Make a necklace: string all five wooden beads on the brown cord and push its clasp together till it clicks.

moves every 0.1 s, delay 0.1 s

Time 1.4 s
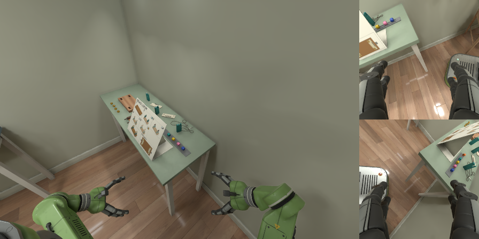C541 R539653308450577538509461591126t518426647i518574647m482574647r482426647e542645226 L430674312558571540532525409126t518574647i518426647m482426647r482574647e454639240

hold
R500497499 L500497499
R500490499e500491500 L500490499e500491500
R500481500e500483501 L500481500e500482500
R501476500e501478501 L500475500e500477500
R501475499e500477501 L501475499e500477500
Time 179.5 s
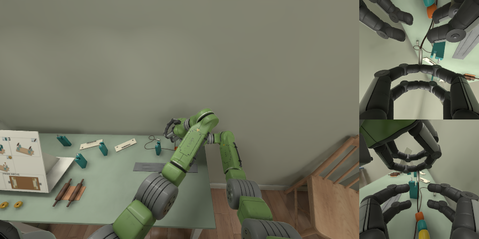C541 R498642373400503502502500600031t519476631i518523631m482523631r482476631e554627296 L484629373436567537474527407000t518508630i518495630m482494630r482505630e482608288

L502506499500500482500
L501506499500500482500
Rt500507500i500495500m500495500r500505500 L501506499500500482500
L500506499500500482500
Ri500495500m500495500r500505500 L500506499500500482500
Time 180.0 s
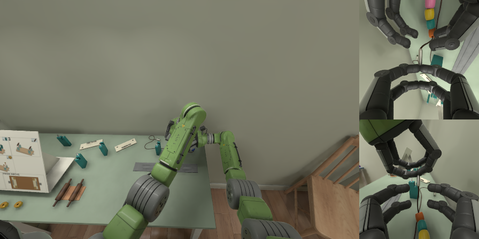C541 R498642373400503502502500600030t519477631i518523631m482523631r482477631e554627296 L486633373461584538484534407000t518508630i518495630m482494630r482505630e475609287

Rt500503500i500495500m500495500r500505500 L500507499499500483500
Ri500496500r500504500 L500506499500501483500
Rt500502500 L500504499500501485500
Rt500499499i500498499m500498499r500502499 L500503499500501488500
Rt500502498i500494497m500493497r500507497 L500502499500500491500t500497498i500504498
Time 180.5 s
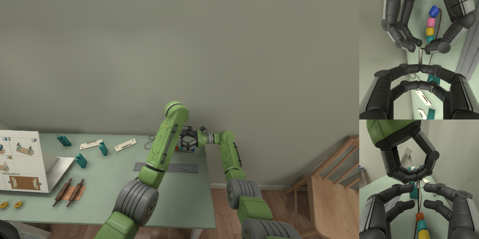C541 R499642373400503502502500600016t519484631i518516631m482516631r482484631e554627296 L487637373488592538494537407000t518508630i518495630m482494630r482505630e468611285

Rt500499500i500499500m500499500r500501500 L500502499500500495500
Rt500503499i500495498m500495498r500505498
Rt500501501i500503501m500503501r500497501 L500499499500500499500
Ri500502501 L499499499
hold
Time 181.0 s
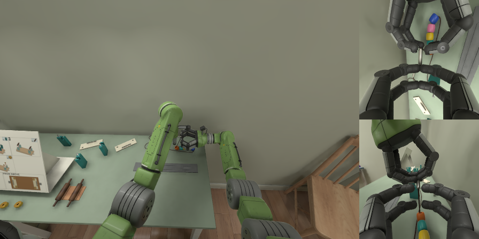C541 R498642373400503502502500600010t519485630i518512629m482512629r482488629e554627296 L488638374497593538497537407000t518508630i518494630m482494630r482505630e465612284

hold
Rt500502501i500499501m500498501r500501501
Rt500505500i500496500m500496500r500504500
Rt500505500i500495500m500495500r500504500
Rt500505500i500495500m500495500r500505500
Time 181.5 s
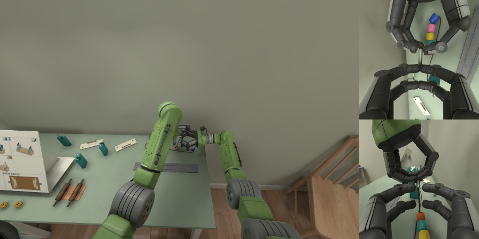C541 R498642373400503502502500600008t519488631i518513631m482512631r482487630e554627296 L488638374497593537498537407000t518508630i518494630m482494630r482505630e465612284

Rt500504500i500495500m500495500r500505500
Rt500499500i500498500m500495500
Ri500501500m500495500r500505500
Ri500501499m500495500r500505500
Rm500495500r500505500
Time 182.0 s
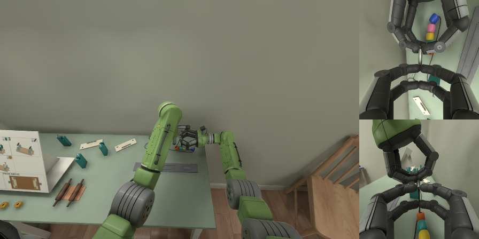C541 R499642373400503502502500600005t519489631i518510631m482506631r482493631e554627296 L488638374497593537498537407000t518508630i518494630m482494630r482505630e465612284

Rm500494499r500506499
Rr500507499
Rt500503498i500496498m500494495r500506496
Rt500507496i500491495m500490492r500511492
Rt500509495i500487493m500485489r500514489
Rt500506497i500491495m500487492r500512492
Rt500507497i500490495m500486492r500513492
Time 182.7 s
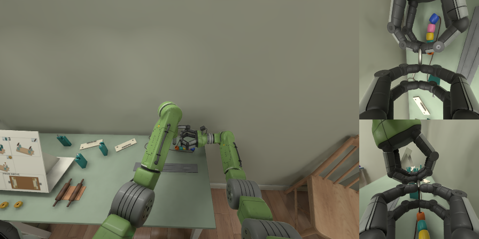C541 R499642373400503502502500600001t519491630i518509630m482505632r482494631e554627296 L488638374497593537498537407000t518508630i518494631m482494630r482505630e465612284

Rt500507496i500489494m500485491r500514491
Rm500485490
Rt500508495i500488493 Lt500496497m500506497r500494497
hold
hold
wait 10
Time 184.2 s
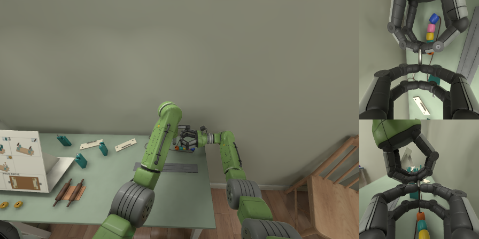C541 R499642373400503502502500600001t519492630i518509630m482505632r482494632e554627296 L488638374497593537498537407000t518508630i518494631m482494630r482505630e465612284

hold
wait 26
Lt500498499i500502499m500502499r500498499
Lt500501500i500499500m500499500r500501500
hold
Lt500502500i500498500m500498500r500502500
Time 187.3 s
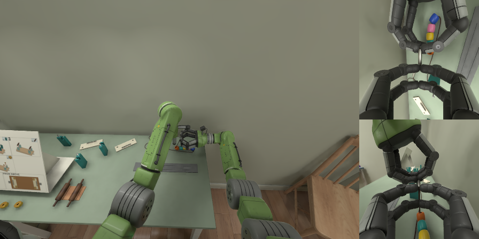C541 R499642373400503502502500600001t519492630i518509630m482505632r482494632e554627296 L488638374497593537498537407000t518508630i518494631m482493630r482506631e465612284

Lt500505500i500493500m500495500r500506500
Lt500508500i500490500m500491500r500510500
hold
hold
hold
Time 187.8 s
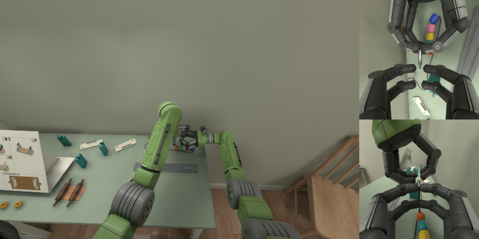C541 R498642373400503502502500600001t519492630i518509630m482505632r482494632e554627296 L488638374497593537498537407015t518516630i518485631m482485630r482514631e465612284

hold
hold
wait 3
L495495498
L489490496
L484490499500497496500
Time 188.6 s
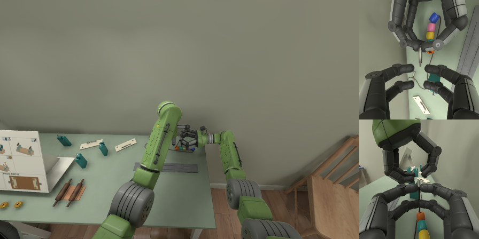C541 R498642373400503502502500600001t519492630i518509630m482505632r482494632e554627296 L486636373497593538498538407018t518517630i518483631m482483630r482517631e465612284

L481495504499493492500
L479498509498489489500
L478501510498488488500
L478502510499488487500
L478503510499488487500e486502506
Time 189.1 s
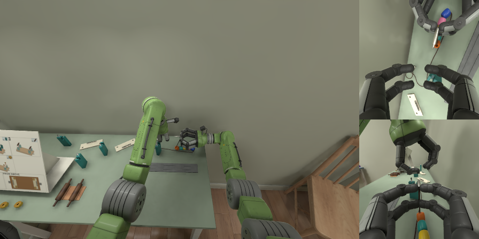C541 R499642373400503502502500600001t519492630i518509630m482505632r482494632e554627296 L476635377507593535519534408018t518517630i518483631m482483630r482517631e459609286

L479503509499488487500e486503506
L479505509499488487500e486502504
L481508509499488488500e487502503
L482511508499487488500e487504502
L483514508499487487500e488507501
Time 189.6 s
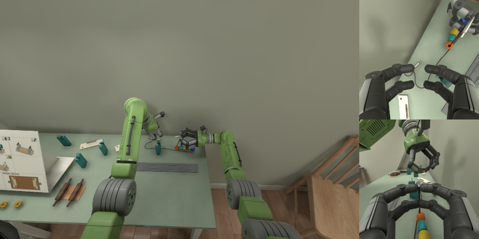C541 R499641373400503502502500600001t519492630i518509630m482505632r482494632e554627296 L466638383521591536546524414018t518517630i518483631m482483630r482517631e452610288

Re500496502 L484516508499488487500e488509501
Rt500506496i500490494m500486491 L486519508499488487500
Rt500503498i500494497m500489494r500510494 L488522508499488487500
Rt500502499i500496498m500491495r500508495 L489525507499489488500
L492524506500490490500
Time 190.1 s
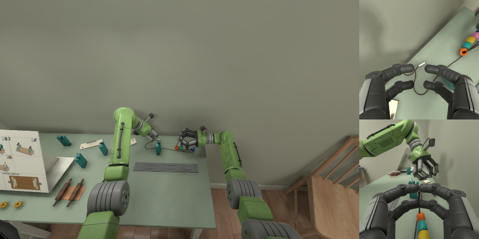C541 R499642373400503502502499600000t519493630i518508630m482505632r482494632e554627296 L459649388533585540568508427018t518517630i518483631m482483630r482517631e446614288

L495519504500492493500
L497512502500495495500
L499505501500497497500
hold
L500499499
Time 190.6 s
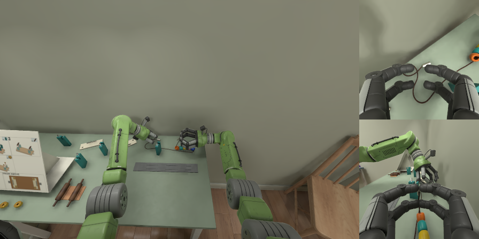C541 R499642373400503502502499600000t519492630i518508630m482505632r482494632e554627296 L457656390538582543576499435018t518517630i518483631m482483630r482517631e444618287

hold
Lt500497500i500502500m500501500r500498500
L502493497501503500500i500503499m500502499r500497499
L505486495501506499500t500498500i500501500m500501500r500499500
L509477492501510498500t500499499i500503498m500503499r500497498
L513471490500514497500t500496498i500507497m500507497r500493497
L518471491500517496500t500501500i500501500m500500501r500499500
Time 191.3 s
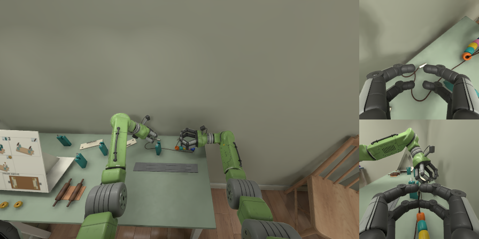C541 R499642373400503502502500600000t519492630i518508630m482505632r482494632e554627296 L459651388542581541570499429014t518515630i518485630m482485630r482515630e443616287

L522477492501518495500t500501501i500499501m500499501r500501501
L525484493501518495500
L527490493501518496500r500502501
L528496491500518496500
L528502489500518496500
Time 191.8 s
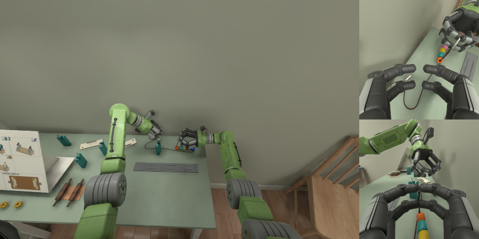C541 R499642373400503502502500600000t519492630i518508630m482505632r482494632e554627296 L471640384559577526544497410012t518515630i518486630m482486630r482514630e444609292

L528506487501517496500
L527510485501517496500
L523511483501515496500
L519511483501513496500
L513509486500509497500
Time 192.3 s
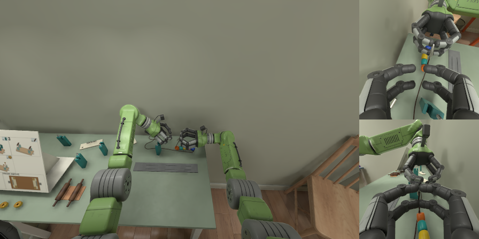C541 R499642373400503502502500600000t519492630i518508630m482505632r482494632e554627295 L486644377569572507514496401013t518515630i518486630m482486630r482514630e447609295

L509507489500507498500
L505503493
hold
hold
L503501499500501500500
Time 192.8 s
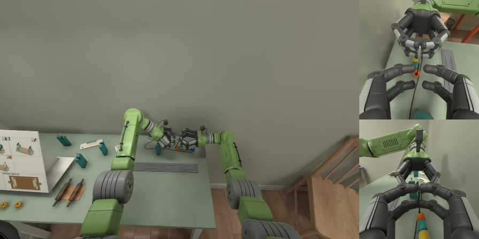C541 R499642373400503502502500600000t519492630i518508630m482505632r482494632e554627296 L490647372572570500504496400013t518515630i518486630m482486630r482514630e448610295

L507502499
L508502499500501500500
L506502499
L505502499
L504502499
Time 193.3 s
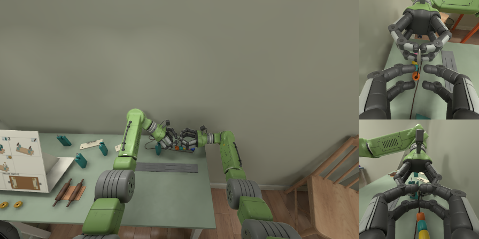C541 R499642373400503502502500600000t519492630i518508630m482505632r482494632e554627296 L493648372572570498502496400013t518515630i518486630m482486630r482514630e449610296

hold
hold
Lt500497500i500502500m500502500r500497500
Lt500495500i500505500m500505500r500495500
Lt500495500
Lt500496500i500505500m500505500r500495500
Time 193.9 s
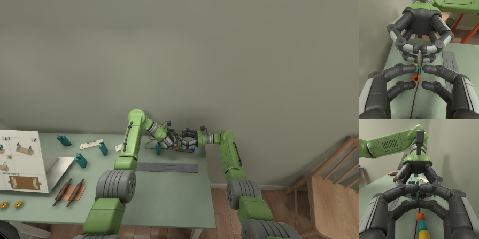C541 R499642373400503502502500600000t519492630i518508630m482505632r482494632e554627296 L494649372572570499502496400009t518512630i518488630m482487630r482512630e450611296

Lt500496500i500505500m500505500r500495500
Li500505500m500505500r500495500
Lt500501500i500499500m500505500
Lt500498498i500505497m500504497r500496497
Lt500494495i500510493m500509493r500491493
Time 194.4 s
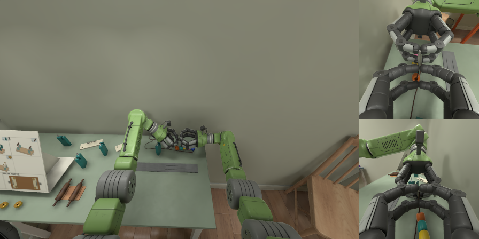C541 R499642373400503502502500600000t519492630i518508630m482505632r482494632e554627296 L494649372572570499502496400000t518508631i518492631m482493631r482506631e450611296

Lt500491494i500514490m500512490r500487490
Lt500493495i500512492m500511492r500489492
Lt500492495i500514492m500513492r500487492
hold
hold
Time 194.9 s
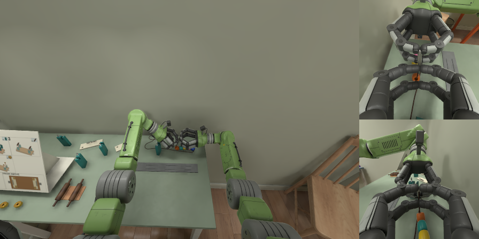C541 R499642373400503502502500600000t519492630i518508630m482505632r482494632e554627296 L494649372572570499502496400000t518507629i518494630m482494629r482506630e449611296

Rt500502499i500496498m500493496r500507496
Rt500498499i500501499m500500497r500500497
Rt500494501i500505501m500507499r500493499
Rt500493501i500507501m500509499r500491499
Rt500494501m500508500
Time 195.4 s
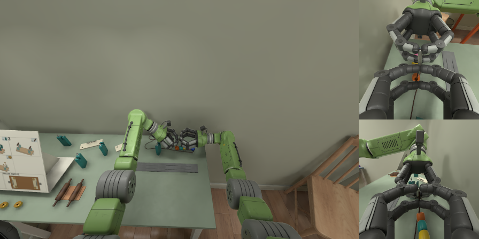C541 R499642373400503502502500600003t519490630i518509630m482507631r482493630e554627296 L494649372572570499502496400000t518508630i518494630m482494630r482506630e449611296

Rt500497500
hold
hold
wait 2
L500499499500500502500
L499497499500500505500
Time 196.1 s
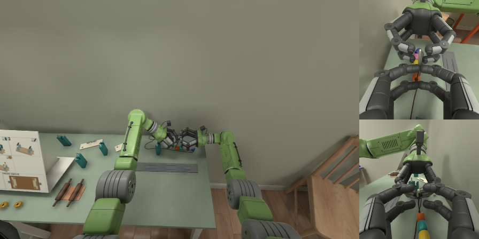C541 R499642373400503502502500600014t519484630i518515631m482515631r482485631e554627296 L494649372572570499502496400000t518508630i518494630m482494630r482506630e450611296

L497495499501500508500
L496493499502500513500
L496492499503500516500
L496490499504499517500e510495499
L496491499505498517500e511498497
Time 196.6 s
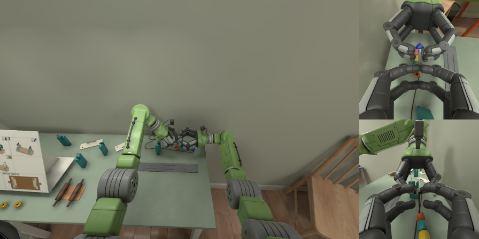C541 R499642373400503502502500600014t519484630i518515631m482515631r482485631e554627296 L492647372558582500503499400000t518508630i518494630m482494630r482506630e452608295

L497492499506498516500e511498496
L497491499507499516500e511498495
Re500498502 L497491499508499516500e512502495
L498491499508499515500
L499491499509499515500
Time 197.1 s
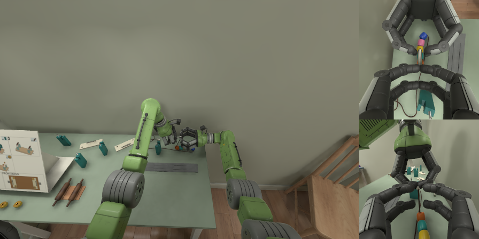C541 R499641373400503502502500600014t519484630i518515631m482515631r482485631e554627296 L489643373531594512504511401000t518508630i518494630m482494630r482506630e458607292

L499492499510499515500
L499492499510500514500
L499493498510500513500
L499493498509500511500
L500495499508500509500
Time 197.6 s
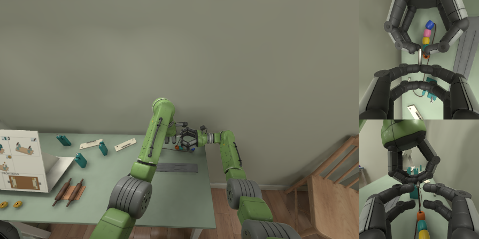C541 R498641373400503502502500600014t519484630i518515631m482515631r482485631e554627296 L488639373506595529500529404000t518508630i518494630m482494630r482506630e464611287

L500497499505500506500
L500498499503500503500
hold
hold
hold
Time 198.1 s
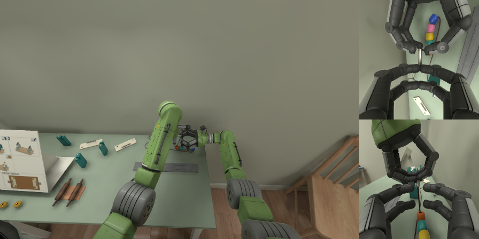C541 R498641373400503502502500600014t519484630i518515631m482515631r482485631e554627296 L488637374497593538497537407000t518508630i518494630m482494630r482506630e466613285

L499499499500500503500
L499498499500499506500
L500498499500499506500
L500498499500499504500
L499499499500499503500
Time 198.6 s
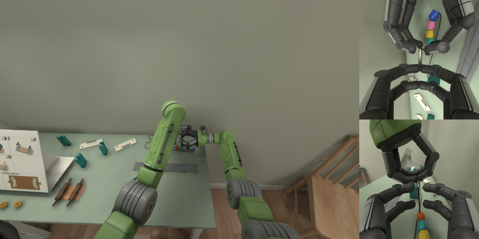C541 R498641373400503502502500600014t519484630i518515631m482515631r482485631e554627296 L488637374491592537495537407000t518508630i518494630m482494630r482506630e467612285

hold
hold
hold
Rt500506500i500495500m500495500r500505500
hold
Ri500495500m500495500r500505500
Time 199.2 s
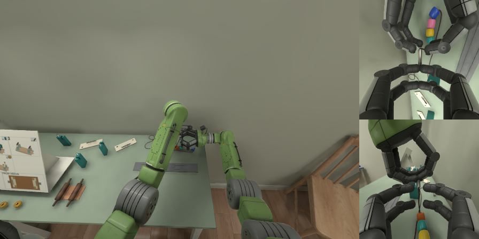C541 R498641373400503502502500600013t519485630i518515631m482514631r482485631e554627296 L487636374488592537495537407000t518508630i518494630m482494630r482506630e468612286

Rt500504500i500494499m500495500r500505500
Ri500494499m500495500r500505500
Rt500498500i500499499m500495500r500505500
Rt500501499i500497498m500498499r500502499
Rt500504497i500493496m500495496r500505496
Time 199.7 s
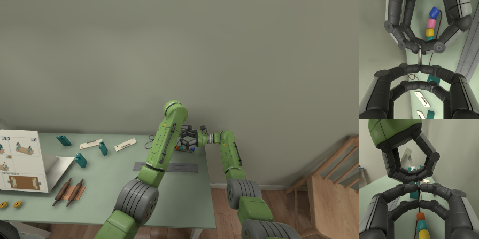C541 R499641373400503502502500600003t519490631i518509631m482507631r482493631e554627296 L487636374488592537495537407000t518508630i518494630m482494630r482506630e468612286

hold
Rr500505497 Li500514490
Rm500496498
Rt500505498i500493497m500495498
Ri500492496m500494497r500506497
hold
Rt500506497i500490495m500492496r500508496 Lt500492496i500513491m500512493
Rt500507496i500489494m500492495r500508495 Lt500496498i500507496m500506497r500493497
Ri500488493m500491495r500509495 Lt500500499i500501500m500501500r500499500
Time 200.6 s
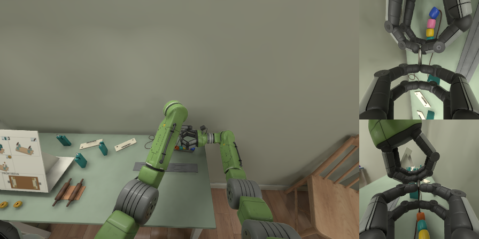C541 R499641373400503502502500600002t519491631i518508631m482506630r482494630e554627296 L487636374488592537495537407000t518508630i518494630m482494630r482506630e468612286

Rt500508495i500487492m500490494r500510494 Lt500501500i500499500m500499500r500501500
Lt500502500i500498500m500498500r500502500
Rt500509494i500486491m500489493r500511493 Lt500503500i500497500m500498499r500502499
Lt500503500i500496500m500497500r500503500
Lt500507500i500492500m500493500r500508500
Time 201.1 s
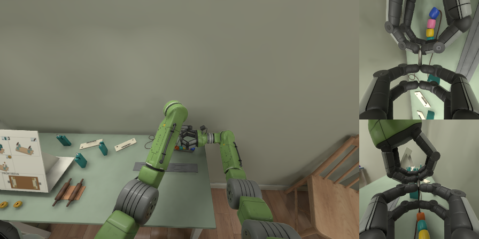C541 R498641373400503502502500600001t519491631i518508631m482506630r482494630e554627296 L487636374488592537495537407001t518510630i518493631m482492630r482507630e468612286

Lt500505500
Li500494500m500494500
hold
hold
Lr500501500
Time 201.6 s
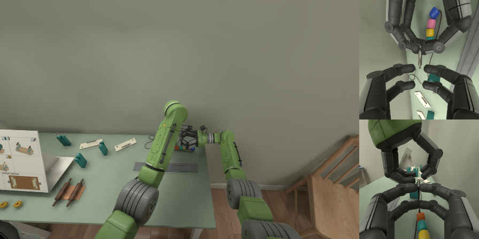C541 R498641373400503502502500600001t519491631i518508631m482506630r482494630e554627296 L487636374488592537495537407016t518516630i518484631m482484630r482515630e468612286

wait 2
L496497498
L491492496500500499500
L485491499500498496500
L479495505500495493500
L476500510499492490500
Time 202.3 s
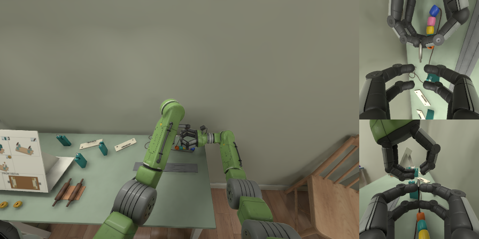C541 R498641373400503502502500600001t519491631i518508631m482506630r482494630e554627296 L484634373490592537497537407016t518516630i518484631m482484630r482516630e466611285

L474503513498490487500
L476504513498490486500
L478505511499489486500
L480505509499489486500
L481506508499490486500
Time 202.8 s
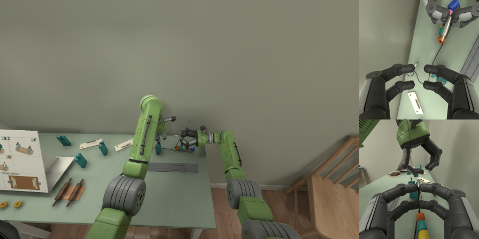C541 R499641373400503502502500600001t519491631i518508631m482506630r482494630e554627295 L472636380505594534521532408016t518516630i518484631m482484630r482516630e458610289

L483507508499490486500
L484510507499489486500
L485513506499489486500
Re500498502 L485515506499490486500e486510502
L485518507499490486500
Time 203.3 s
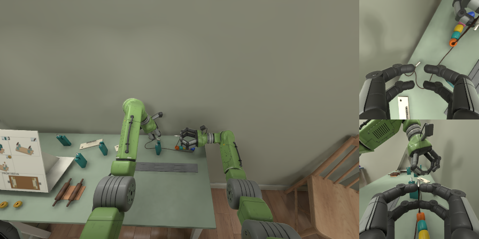C541 R499641373400503502502500600001t519491631i518508631m482506630r482494630e554627296 L464641384523591534546521414016t518516630i518484631m482484630r482516630e450611290

L486522507499489486500
L487524507499490486500
L488524507499491488500
L490521506499493491500
L493515504500495494500
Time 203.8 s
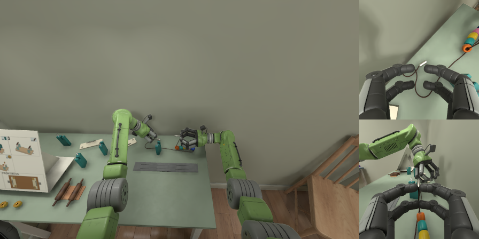C541 R499641373400503502502500600001t519491631i518508631m482506630r482494630e554626296 L457653389538585537564505424016t518516630i518484631m482484630r482516630e443616290

L496508501501497496500
hold
L500500499500500500500
hold
hold
